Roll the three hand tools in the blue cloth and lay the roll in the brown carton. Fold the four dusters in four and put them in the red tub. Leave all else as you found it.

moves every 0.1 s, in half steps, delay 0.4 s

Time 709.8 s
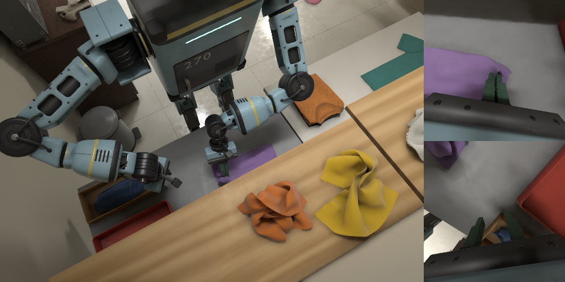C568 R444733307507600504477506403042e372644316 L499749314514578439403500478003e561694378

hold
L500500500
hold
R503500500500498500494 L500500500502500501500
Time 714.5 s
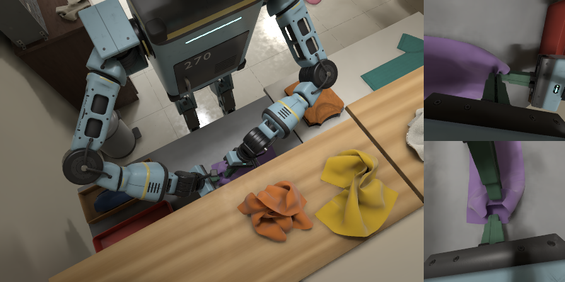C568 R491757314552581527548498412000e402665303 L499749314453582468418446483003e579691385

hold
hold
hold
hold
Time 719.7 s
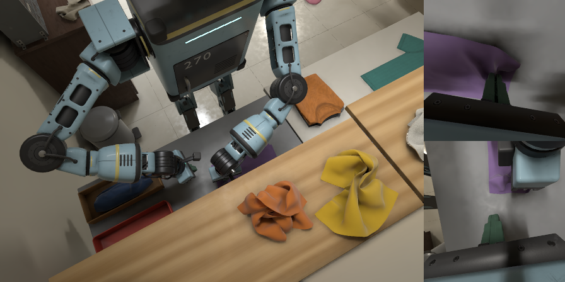C568 R469741319533593517548499412000e384651308 L498757314500600500404501471003e550682366

L490500497
L490500497
L490500497
L490500497
L487500497
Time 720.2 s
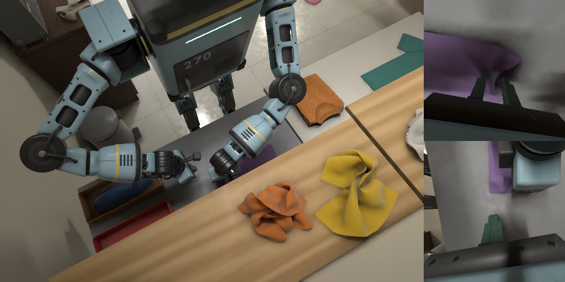C568 R469741319533593517548499412000e384651308 L497757313500600500404500471030e549682366

L488500498
L494500498
hold
hold
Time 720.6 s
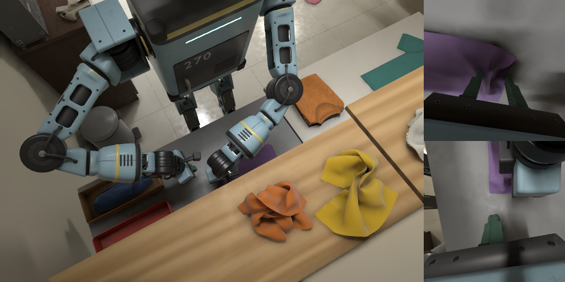C568 R469741319533593517548499412000e384651308 L495757312501600500404501471046e546682366

hold
L500484503e509488495
L502468504
L502460504
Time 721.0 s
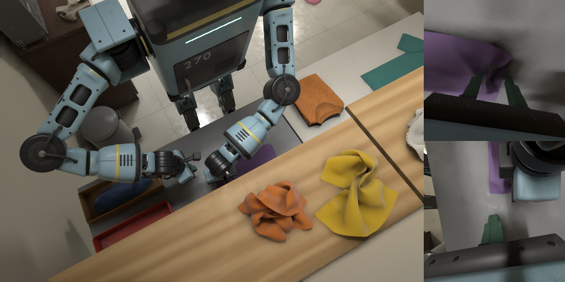C568 R469741319533593517548499412000e384651308 L493757312501600500404501471046e545682365

L502464507
L500462506
L502464504
L502478501
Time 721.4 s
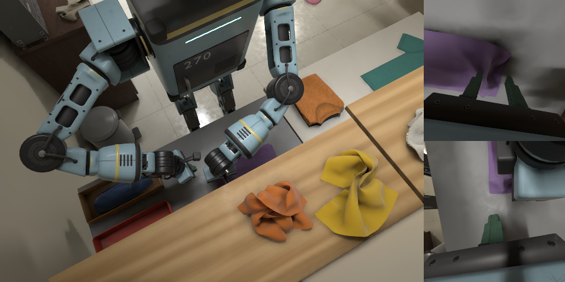C568 R469741319533593517548499412000e384651309 L493753313500600500404500471046e547680365

hold
L499500502
hold
L500502500500500500494
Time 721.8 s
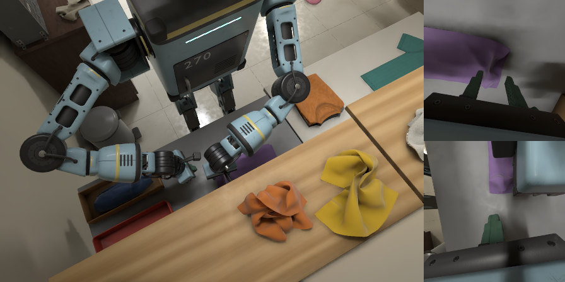C568 R469741320533593517548499412000e384651308 L493745314500600500404500471046e550677364

L506514502
L510526506500500500494
L512532505500500500494
L512532505500500500494
L510532503500500500494
L507532504500500500494
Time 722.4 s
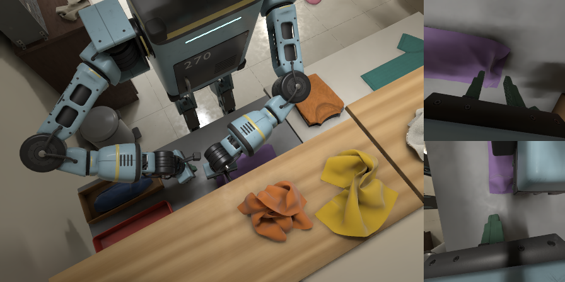C568 R469741319533593517548499412000e384651309 L494746314500600500404501471040e551677364

L505532504500500500494e495508503
L503530503500500500494
L503518500500500500494
L500508500500500500493
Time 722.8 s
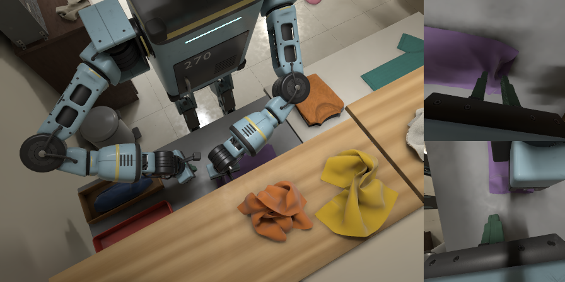C568 R469741319533593517548499412000e384651308 L496753315500600500404501471028e552681366

L500500500
hold
hold
hold
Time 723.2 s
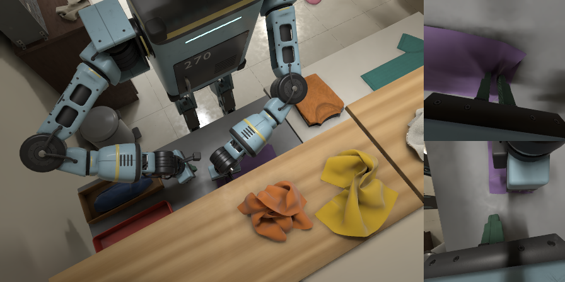C568 R469741319533593517548499412000e384651309 L497759315500600501404501471016e550683367

hold
L500502500
hold
L500502500
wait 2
L500500500500500500516
